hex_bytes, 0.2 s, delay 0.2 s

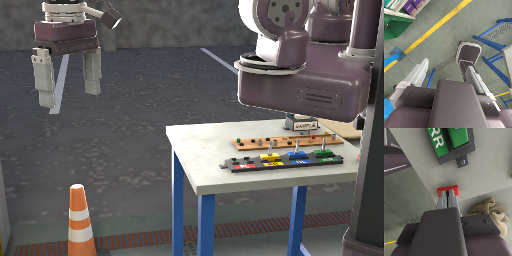R 543 526 1306, 1 100 0, -5 0 100, 7. L -207 205 767, 0 100 0, 53 0 85, 94. Base. Camera 562, 0 33 94, 100 -1 0

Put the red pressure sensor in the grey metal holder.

9827AF7038027FE974FFF7F97FF7FE800800800000800800800
